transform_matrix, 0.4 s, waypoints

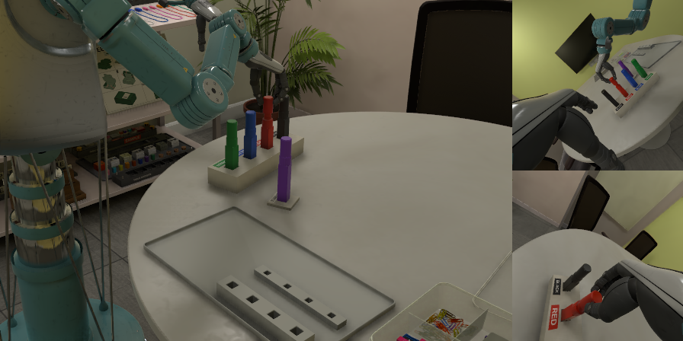R 541 -196 176, 2 0 -100, 93 -37 2, 19, tips 16 30 125, 21 65 126, 4 64 125. L 592 103 234, 4 -26 -97, -17 95 -26, 96, tips 15 12 123, 21 -106 124, 4 -106 125. Base. Camera -444 -1375 747, 56 69 -45, 78 -62 2
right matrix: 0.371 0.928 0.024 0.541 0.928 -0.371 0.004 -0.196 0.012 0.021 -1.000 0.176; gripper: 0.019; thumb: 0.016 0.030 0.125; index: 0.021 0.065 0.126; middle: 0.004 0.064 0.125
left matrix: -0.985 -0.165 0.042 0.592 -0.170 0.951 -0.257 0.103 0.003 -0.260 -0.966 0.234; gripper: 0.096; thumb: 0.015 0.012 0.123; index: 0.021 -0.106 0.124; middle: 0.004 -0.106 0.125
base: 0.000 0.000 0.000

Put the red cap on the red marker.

right matrix: 0.372 0.928 0.016 0.541 0.928 -0.371 -0.010 -0.196 -0.003 0.018 -1.000 0.167; gripper: 0.004; thumb: 0.017 0.038 0.122; index: 0.020 0.059 0.124; middle: 0.004 0.061 0.124
left matrix: -0.987 -0.156 0.041 0.592 -0.161 0.954 -0.253 0.103 0.000 -0.257 -0.967 0.234
base: 0.001 0.000 0.000
